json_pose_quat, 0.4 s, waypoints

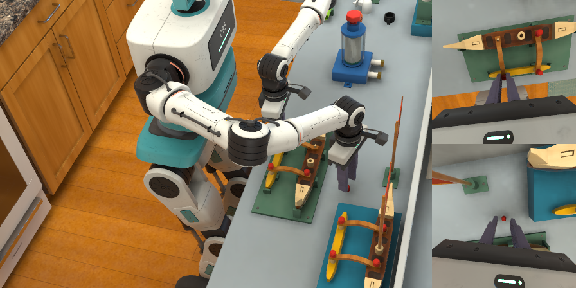R 501 -160 38, 0 0 -100, -31 -95 0, 36. L 297 -64 70, 1 0 -100, -3 -100 0, 13. Base. Camera 661 -1246 1368, -30 62 -72, 95 30 -14
{"right": {"position": [0.501, -0.160, 0.038], "rotation": [0.002, 0.988, -0.157, 0.001], "gripper": 0.036}, "left": {"position": [0.297, -0.064, 0.070], "rotation": [0.001, 1.000, -0.013, 0.004], "gripper": 0.013}, "base": [0.000, 0.000, 0.000]}

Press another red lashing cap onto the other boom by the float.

{"left": {"position": [0.297, -0.064, 0.066], "rotation": [0.002, 1.000, -0.013, 0.004], "gripper": 0.028}}
